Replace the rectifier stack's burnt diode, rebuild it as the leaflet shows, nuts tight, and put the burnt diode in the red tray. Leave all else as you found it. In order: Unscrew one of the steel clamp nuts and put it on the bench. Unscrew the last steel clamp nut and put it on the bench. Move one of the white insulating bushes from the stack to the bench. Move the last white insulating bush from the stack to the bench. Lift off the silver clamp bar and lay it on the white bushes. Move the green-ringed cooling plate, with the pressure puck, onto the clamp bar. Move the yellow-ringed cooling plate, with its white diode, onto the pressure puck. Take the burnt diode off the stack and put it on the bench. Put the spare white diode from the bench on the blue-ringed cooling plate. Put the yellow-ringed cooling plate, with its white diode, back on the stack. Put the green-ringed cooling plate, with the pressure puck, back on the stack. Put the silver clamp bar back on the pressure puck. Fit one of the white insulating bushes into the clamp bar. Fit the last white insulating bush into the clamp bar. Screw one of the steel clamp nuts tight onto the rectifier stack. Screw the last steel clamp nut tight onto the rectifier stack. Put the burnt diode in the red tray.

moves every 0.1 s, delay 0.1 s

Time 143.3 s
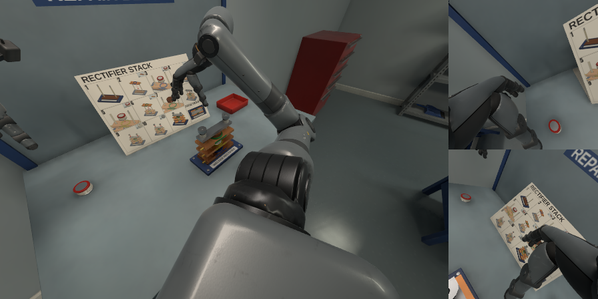C546 R471562370501600500408501540096t517487622i529606624m506607625r482607621e556574341 L387553310500600499592500461096t517513622i529394623m506393625r482393621e409519211 E433546

hold
R500498500 L500498500
R500493500e500493500 L500493500e500493500
R500486500e500486500 L500486500e500486500
R500480499e500481500 L500480499e500481500
R500476499e499478501 L500476499e501478500
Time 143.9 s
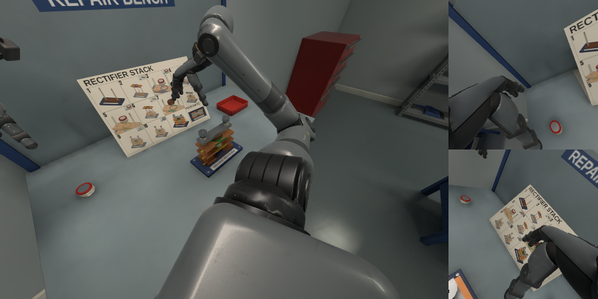C546 R471562370501600499408501540096t517487622i529606624m506607625r482607621e556574341 L387552310500600499592500461096t517513622i529394623m506393625r482393621e409520211 E433546

R500474499e499476502 L500474499e501477500
R500477500e499478501 L500477500e501479500
R500481500e500481500 L500481500e500481500
R500481500e500481500 L500481500e500481500
R500481500e500482499 L500482500e500481500
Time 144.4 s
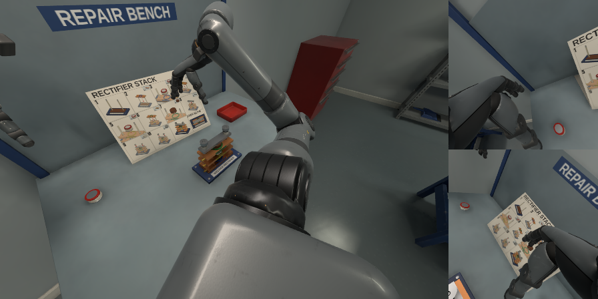C546 R471560370501600500408501540096t517487622i529606624m506607625r482607621e555573341 L387551310500600499592500461096t517513622i529394623m506393625r482393621e410519212 E433546

R500481500e500481499 L500481500e500480500
R500479500e500479500 L501479500e500479500
R500479500e500479500 L501479499e500479500
R500480500e501480500 L500480499e500480500
R500481499e500481500 L500481500e500481500
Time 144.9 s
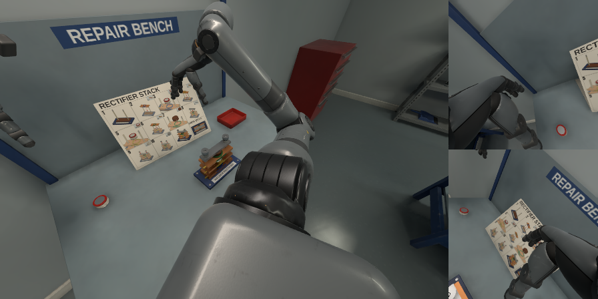C546 R471560370501600500408501540096t517487622i529606624m506607625r482607621e555574341 L387551310500600499592500461096t517513622i529394623m506393625r482393621e410519212 E433546

R500480499e500481500 L500480500e500481500
R500481500e500481499 L500481500e499481500
R501484500e502482498 L500484500e498481499
R500489500e502486497 L500489500e499485499
R500495500
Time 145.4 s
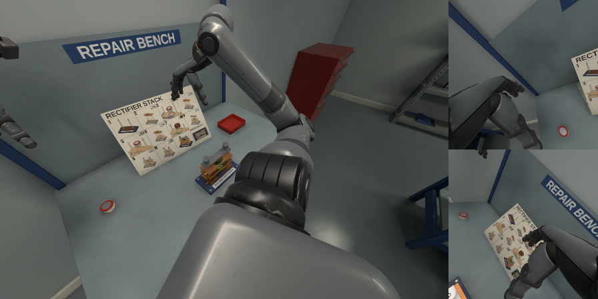C546 R471562370501600500408501540096t517487622i529606624m506607625r482607621e556574341 L387552310500600499592500461096t517513622i529394623m506393625r482393621e409520212 E433546

hold
L499499500
hold
hold
B500500499
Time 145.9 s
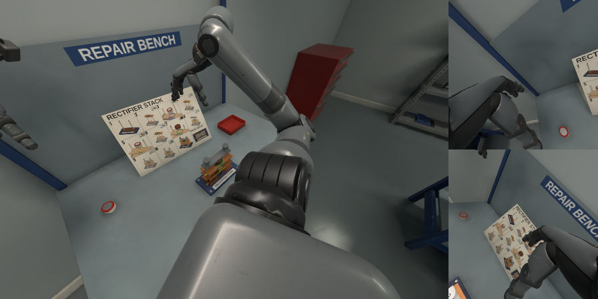C546 R471562370501600500408501540096t517487622i529606623m506607625r482607621e556573341 L387553310500600499592500461096t517513622i529394623m506393625r482393621e409519211 E433546

B497500493
B492500480
L502499500 B486500464
R505499500 L505498501 B480501450
R506499500 B476501440
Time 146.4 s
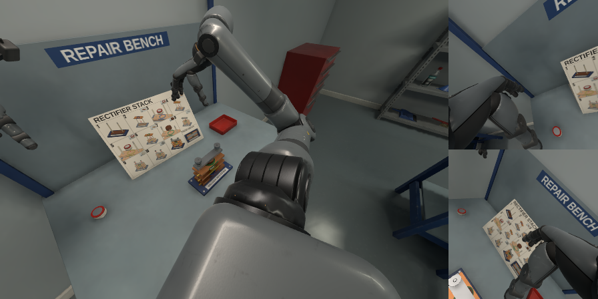C546 R471562370501600500408501540096t517487622i529606623m506607625r482607621e557573341 L387553310500600499592499461096t517513622i529394623m506393625r482393621e410519212 E433546

L505498501 B473502433
R502499499 B470502428
B469502425
B470502427
L501499499 B471502429
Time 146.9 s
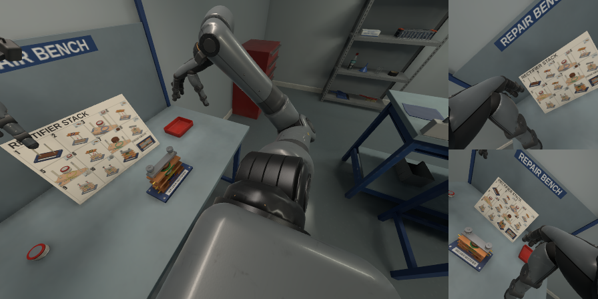C546 R471562370501600499408501540096t517487622i529606623m506607625r482607621e551574342 L387553310500600499592500461096t517513622i529394623m506393625r482393621e408519210 E433546

B473502436
R499500499 L499500499 B477501445
B482501458
R496500499 B487501471
R495500499 L496501498 B493500484
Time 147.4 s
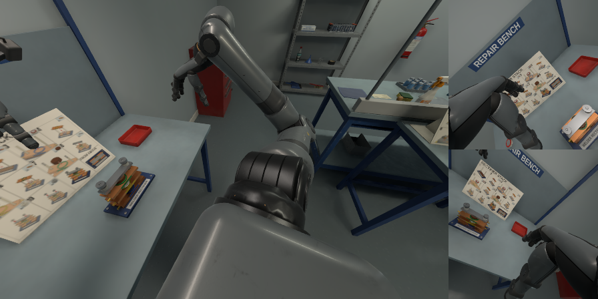C546 R471562370500600499408500540096t517487622i529606623m506607625r482607621e553574341 L387552310499600499592500461096t517513622i529394623m506393625r482393621e408519211 E433546

R495500499 L496501498
hold
R498500500
hold
hold
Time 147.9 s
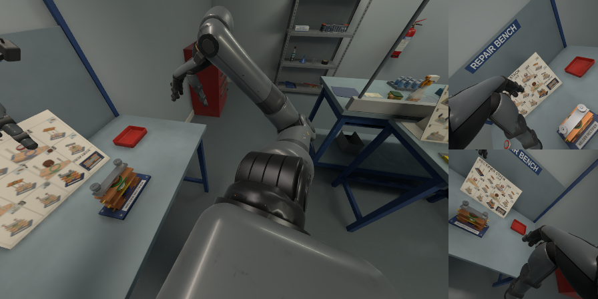C546 R471562370501600500408501540096t517487622i529606623m506607625r482607621e557574341 L387553310500600499592500461096t517513622i529394623m506393625r482393621e410519212 E433546

hold
hold
hold
E502500
E518500
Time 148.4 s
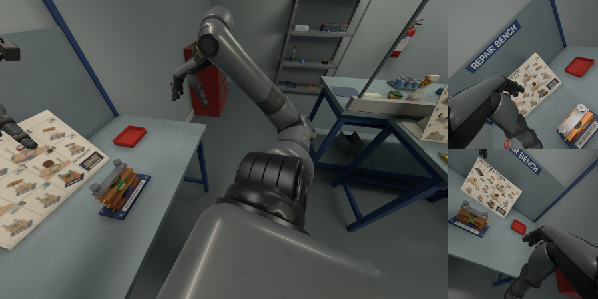C546 R471562370501600500408501540096t517487622i529606623m506607625r482607621e556574341 L387553310500600499592500461096t517513622i529394623m506393625r482393621e410519211 E433546

E546501
E581502
E610503
E626504
E625504
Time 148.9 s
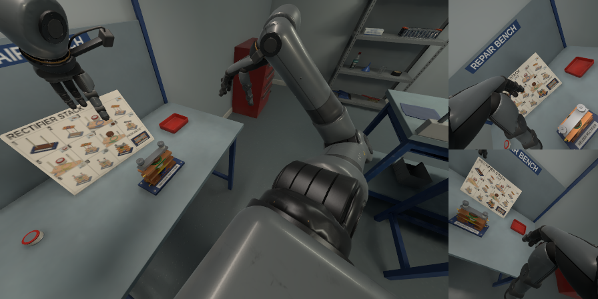C546 R521562372500600499427501569096t517487622i529606623m506607625r482607621e591573315 L422552344500600499573500432096t517513622i529394623m506393625r482393621e409518244 E453546

E607503
E576502
hold
hold
hold
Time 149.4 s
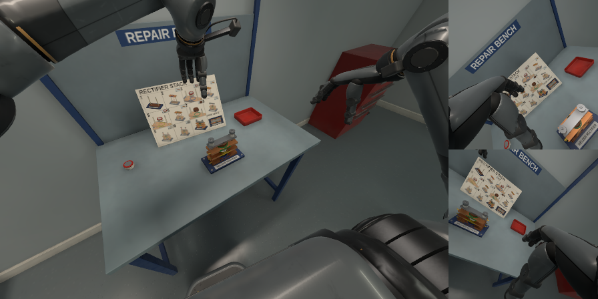C547 R583562348500600499466501594096t517487622i529606623m506607625r482607621e620573265 L482552367499600500535500406096t517513622i529394623m506393625r482393621e425518284 E480547

hold
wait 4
Rr501492501
Rr503463497
Rr505438472
Rr504448451
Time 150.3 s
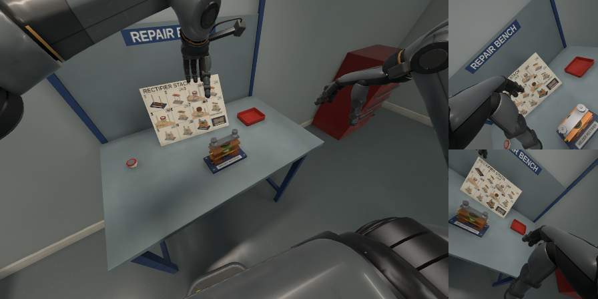C547 R584562347500600499467501594096t517487622i529606623m506607625r484580621e620573265 L483552368499600500534500406096t517513622i529394623m506393625r482393621e426518284 E481547

Rr501474456
hold
Rr500499493
Rr500500495
R499496500t500505502i499495501m500494500r500501496 L499497499
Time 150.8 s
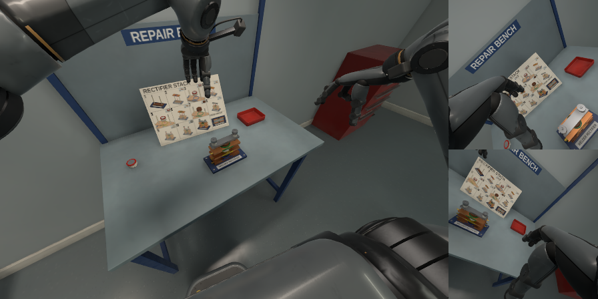C547 R584562347500600499467501594096t517487622i529606623m506607625r487540571e620573265 L483552368499600500534500406096t517513622i529394623m506393625r482393621e426518284 E481547

R498489500t500511502i499489501m500489500 L497491498
R493488503t500511502i499489501m500488500r500500499 L490490495
R486492506t500511500i499488500m500488500 L480495490500499500500
R475497511t500510500i499489500m500488500 L469499485
R464499516t500509500i499489500m500488500 L458500481500498500500
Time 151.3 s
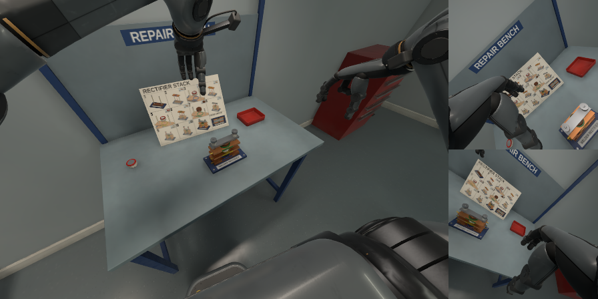C547 R581558349500600499467501594077t517500624i528592625m506593625r487540567e620569268 L478549365499600500535500406096t517513622i529394623m506393625r482393621e421517282 E481547

R456499520t500511500i499489500m500488500 L452500478
R452499521t500510500i499489500m500488500 L450500476500498500500
R452500521t500509500i500495500m500495500 L451500476
R452500521t500508500i500495500m500495500 L451500477499498500500
R452500522501501501500t500509499i499493499m500494499r500500499 L452500477499498500500
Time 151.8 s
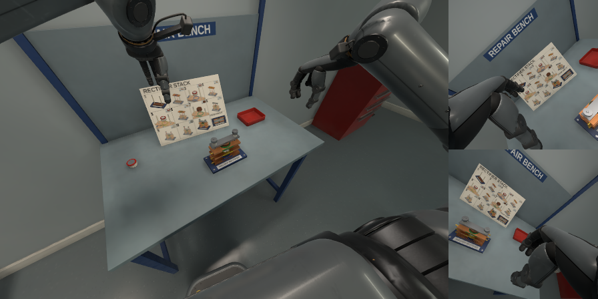C547 R559557359501600499467502594044t517515624i526576625m506575625r487540567e620552277 L454549354499600501537501407096t517513622i529394623m506393625r482393621e400518269 E481547

R452500522t500500499i500498500m500498500 L451499477499498500500
R453500522t500504499i500498499m500498499e467416503 L450500476499498500500
R453499522t500499500i500502500m500502500e454423505 L450500476
R451500521r500500501e448441512 L453501477500498500500
R452501522e449460516 L456502479
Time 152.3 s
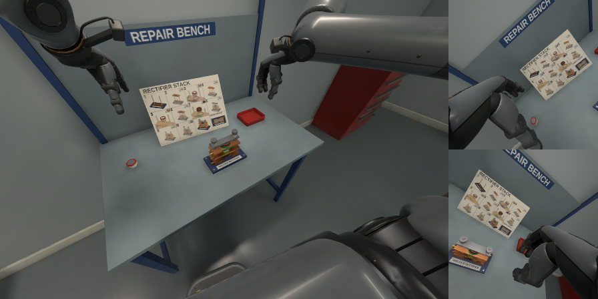C547 R534558371501600499468502595034t517521623i526571624m506572624r487540566e604513283 L428549341500600500540500408096t517513622i529394623m506393625r482393621e384521249 E481547

R456505520e458479520 L463507482499498500500
R465511516e472496521 L472515487
R476519512e486506520 L483525492500499500500
R486529508e495512518 L492536496
R493538504e501516515 L497545498
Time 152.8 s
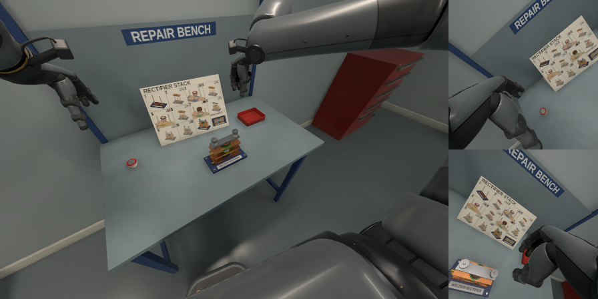C547 R514562380501600499468501595036t517520623i526573624m506573624r487540567e585502293 L410556333500600500543500410096t517513622i529394623m506393625r482393621e379524233 E481547

R497546502e502515513 L499551500
R500551501500501501500e499512511 L499554500
R500551500 L500554500
R500544499 L500553500
R500533499 L500552500
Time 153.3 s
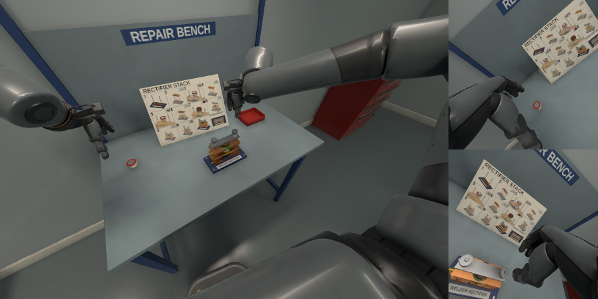C547 R511588381501600499469501595036t517520623i526573624m506573624r487540567e582510301 L409586332500600500543500410096t517513622i529394623m506393625r482393621e376532231 E481547

R500521499 L500545500
L501535499
R500502500 L501522499
hold
L500501500
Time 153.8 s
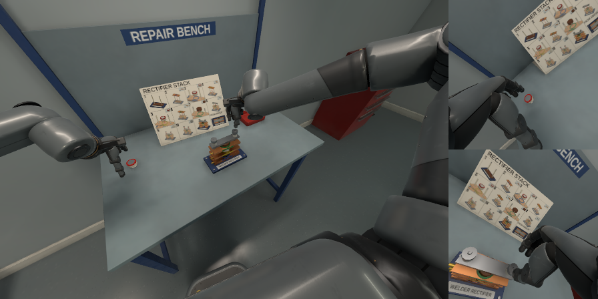C547 R511596381500600500468500595036t517520623i526573624m506573624r487540567e581511302 L409605332500600500543500410096t517513622i529394623m506393625r482393621e375538233 E481547

R501499500
hold
hold
hold
R502513500t500504500i500496500m500496500
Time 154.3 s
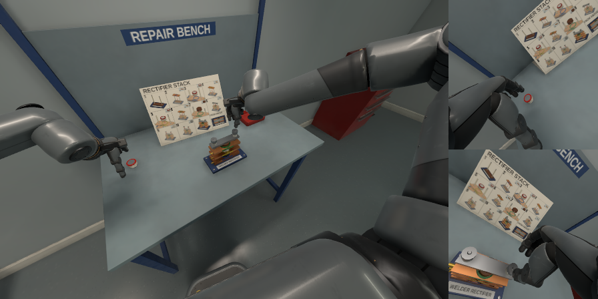C547 R511596381500600500468500595036t517520623i526573624m506573624r487540567e581511302 L409604332500600500543500410096t517513622i529394623m506393625r482393621e375538233 E481547

R504527501
R505532501t500504500i500496500m500496500
R504528501t500503500i500496500m500496500
R503518501t500503500i500496500m500496500
R501506500501500501500t500503500i500496500m500496500
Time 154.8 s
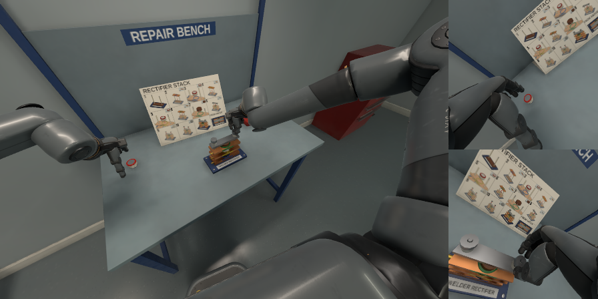C547 R513609381501600499468501595026t517525623i525567624m506568624r487540567e580514305 L409604332500600500543500410096t517513622i529394623m506393625r482393621e375538233 E481547

Rt500499500i500496500m500496500
Ri500496500m500496500
Rt499500500i500499500m500501500
Rt501515497i500494498m500495498r500500498
Rt503528491i499488495m500489495r500500497
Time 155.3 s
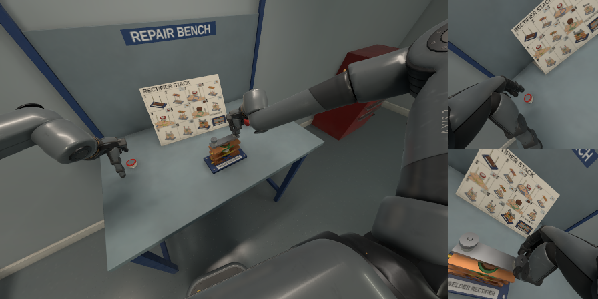C547 R513609381500600500468500595023t517525623i525564625m506564624r487540567e580515306 L409604332500600500543500410096t517513622i529394623m506393625r482393621e375538233 E481547

Rt503530490i499486495m500487495r500500497
Rt503529489i499485495m500486494r500500497
Rt503529489i499484495r500500497
Rr500500497
Rt504533486i499483493m500485493r500500497
